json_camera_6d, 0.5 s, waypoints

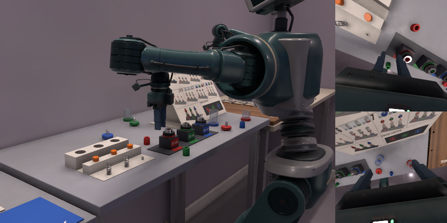R 236 -165 1582, -1 97 22, 61 -17 77, 110. L -26 47 1170, 0 97 22, 38 -21 90, 31. Base. Camera 406, 0 -98 -22
{"right": {"position": [0.236, -0.165, 1.582], "rotation": [-0.792, -0.141, 0.594, 0.611, -0.174, 0.772], "gripper": 0.110}, "left": {"position": [-0.026, 0.047, 1.170], "rotation": [-0.924, -0.088, 0.371, 0.381, -0.206, 0.901], "gripper": 0.031}, "base": [0.000, 0.000, 0.000]}

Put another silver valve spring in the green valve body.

{"right": {"position": [0.236, -0.165, 1.582], "rotation": [-0.792, -0.141, 0.594, 0.611, -0.174, 0.772], "gripper": 0.110}, "left": {"position": [-0.127, 0.108, 1.043], "rotation": [-0.925, -0.088, 0.371, 0.381, -0.201, 0.903], "gripper": 0.031}, "base": [0.000, 0.000, 0.000]}
